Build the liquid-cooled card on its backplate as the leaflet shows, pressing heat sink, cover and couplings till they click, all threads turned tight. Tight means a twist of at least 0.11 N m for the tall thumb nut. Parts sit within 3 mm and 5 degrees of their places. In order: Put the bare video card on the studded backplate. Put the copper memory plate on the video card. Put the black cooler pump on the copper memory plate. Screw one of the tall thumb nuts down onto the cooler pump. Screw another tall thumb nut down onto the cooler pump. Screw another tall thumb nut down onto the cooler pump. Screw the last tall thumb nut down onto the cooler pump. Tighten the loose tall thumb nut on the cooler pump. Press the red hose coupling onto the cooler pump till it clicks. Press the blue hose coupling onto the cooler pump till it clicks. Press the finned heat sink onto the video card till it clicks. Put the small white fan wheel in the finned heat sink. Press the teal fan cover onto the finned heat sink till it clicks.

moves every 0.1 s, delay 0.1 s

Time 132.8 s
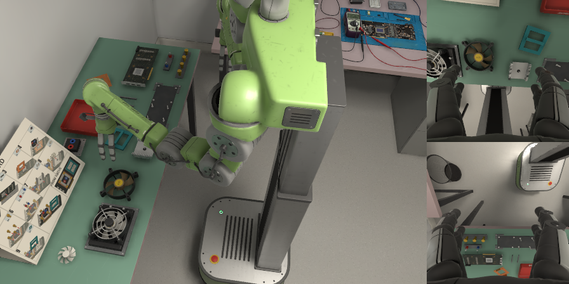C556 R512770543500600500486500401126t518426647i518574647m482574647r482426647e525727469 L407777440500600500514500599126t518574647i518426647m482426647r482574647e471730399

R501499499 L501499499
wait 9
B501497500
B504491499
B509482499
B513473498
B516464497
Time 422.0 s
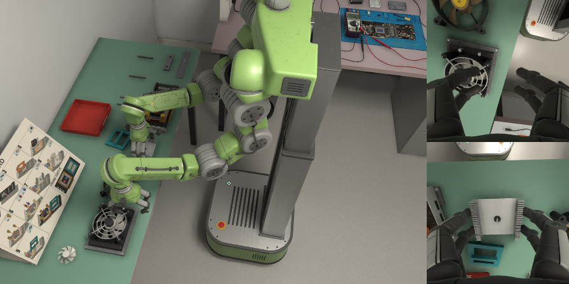C556 R426818461500600500483500402083t519449647i518547647m482548646r482450646e495762494 L427797385500600500600500500061t518538641i518462640m482461640r482539640e495762408

hold
Rr500546490
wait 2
R501487501 Lt500496495i500505493m500505493r500495493
R501473501 Lt500489490i500510491m500511491r500489491
R502462505 Lt500489491i500511492m500512492r500489492
R503459512 Li500508496m500505496r500492496
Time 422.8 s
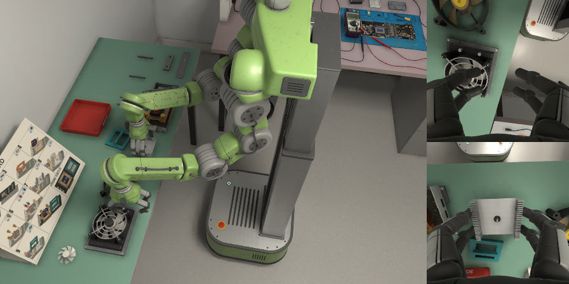C556 R426813461500600499483499402080t519451647i518546647m482547647r482451646e495761494 L427798385500600500600500500050t518534636i518467635m482467635r482533635e495762408

R506469530 Li500501499m500502499r500498499
R509484549500500499500 Lt500498500i500502500m500502500r500498500
R511494558 Lt500501503i500503499m500503499r500497499
R512498561 Lt500503504i500511496m500510496r500490496
R512500561 Lt500504500i500501500m500501500r500499500
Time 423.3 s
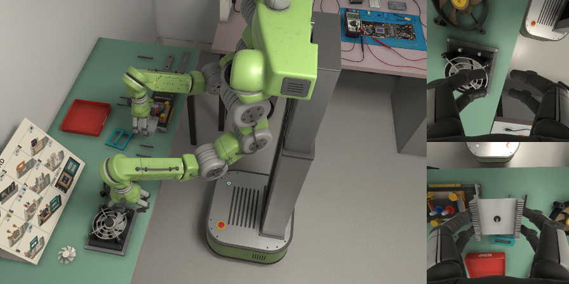C556 R429800480500600499483499402080t519451647i518546647m482546647r482451646e500760503 L427797385500600500600500500036t518526631i518474631m482474631r482526631e495762408

R512500561 Lt500497498
R512500561 Lt500496497
R512500561
R512500561 Li500499500r500501500
R512501560
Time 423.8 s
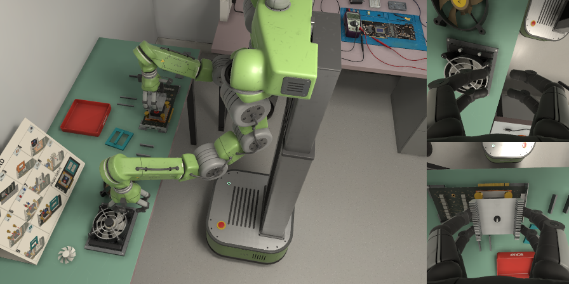C556 R435799513500600498483498402080t519451647i518546647m482547647r482451646e508761514 L427797385500600500600500500034t518525631i518475631m482475631r482524631e495762408

R511505556
R509511548e504501512
R507519531e504506507
R504525515e504510502
R502523505
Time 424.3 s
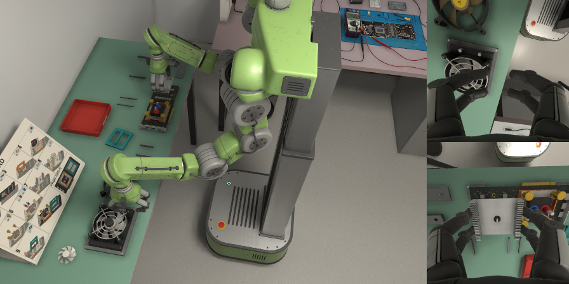C556 R440804539500600498483499402080t519451647i518546647m482547647r482451646e512762521 L427797385500600500600500500034t518525631i518475631m482475631r482525631e495762408

R501517501
R501511500
R501505500
R501501500
R501500500
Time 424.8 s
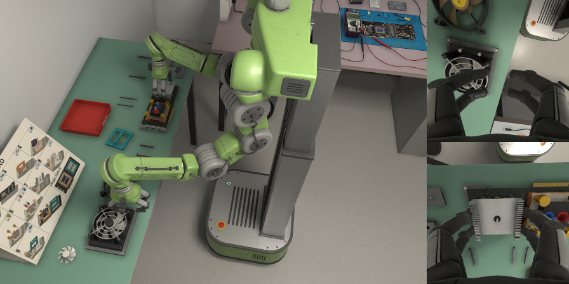C556 R440813540501600499483499402080t519451647i518546647m482547647r482451646e513765521 L427797385500600500600500500034t518525631i518475631m482475631r482525631e495762408

hold
R501500500
hold
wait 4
L501500499
hold
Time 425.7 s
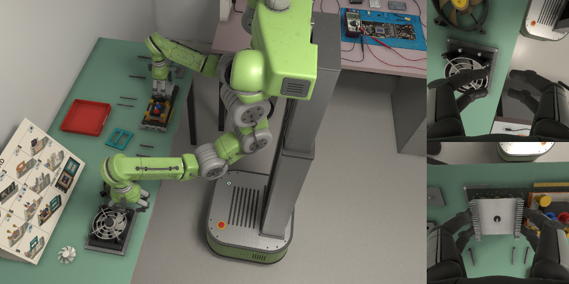C556 R440814540500600499483499402080t519451647i518546647m482547647r482451646e513765521 L427797385500600500600500500034t518525631i518475631m482475631r482525631e495762408

L501499500
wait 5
R501500499
hold
R501501499
R501502500
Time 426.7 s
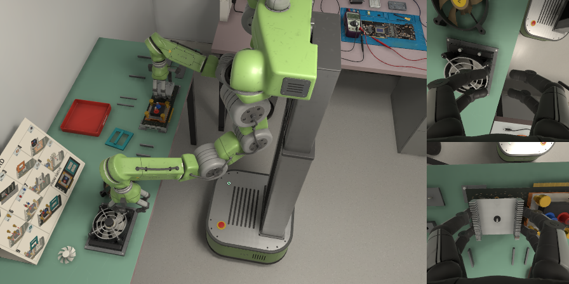C556 R440814540500600499483499402080t519451647i518546647m482547647r482451646e513766521 L427797384500600500600500500034t518525631i518475631m482475631r482525631e495762408

R501503500
R501504500
R501504500501500501500
R501504500
R501504500
